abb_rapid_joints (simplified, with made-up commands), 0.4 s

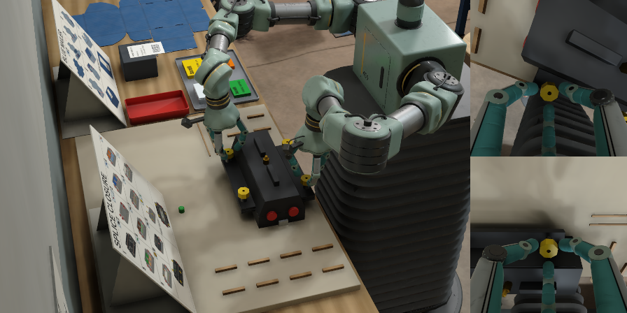R joints 97 10 -96 80 -111 107 -25, 505 2 114, -11 0 -99, -50 -87 6, 36, tips 0 -26 146, 22 13 146, -23 13 146. L joints 108 41 -105 143 -120 95 37, 338 164 115, 12 0 -99, 81 -58 9, 35, tips 0 26 147, 22 -13 146, -22 -12 147. Torso joints 321. Base. Camera 845 1470 1291, -19 -76 -62, -97 26 -2
T_ROB_R: MoveAbsJ [96.8,9.8,-96.1,80.3,-111.1,107.4,-24.6], v10, fine, tool0;
T_ROB_R: g_MoveTo 35.6;
T_ROB_R: Set_thumb [0.0,-25.6,146.3];
T_ROB_R: Set_index [22.3,12.8,146.1];
T_ROB_R: Set_middle [-22.7,12.7,146.2];
T_ROB_L: MoveAbsJ [107.7,41.3,-104.7,143.4,-119.7,94.9,36.8], v10, fine, tool0;
T_ROB_L: g_MoveTo 35.3;
T_ROB_L: Set_thumb [0.0,25.7,146.7];
T_ROB_L: Set_index [22.0,-13.2,146.1];
T_ROB_L: Set_middle [-22.4,-12.4,146.7];
Set_torso [321.2];
Set_base [0.0,0.0,0.0];

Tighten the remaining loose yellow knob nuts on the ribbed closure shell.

T_ROB_R: MoveAbsJ [99.1,9.5,-100.6,80.6,-105.6,102.1,-80.4], v50, fine, tool0;
T_ROB_R: g_MoveTo 27.6;
T_ROB_R: Set_thumb [0.0,-21.6,146.3];
T_ROB_R: Set_index [19.3,11.3,146.1];
T_ROB_R: Set_middle [-19.2,11.2,146.2];
T_ROB_L: MoveAbsJ [100.9,42.0,-96.5,143.3,-123.5,103.5,90.1], v100, fine, tool0;
T_ROB_L: g_MoveTo 34.2;
T_ROB_L: Set_thumb [0.0,23.8,146.7];
T_ROB_L: Set_index [21.0,-12.3,146.5];
T_ROB_L: Set_middle [-20.4,-11.5,146.7];
Set_base [0.1,0.1,0.0];
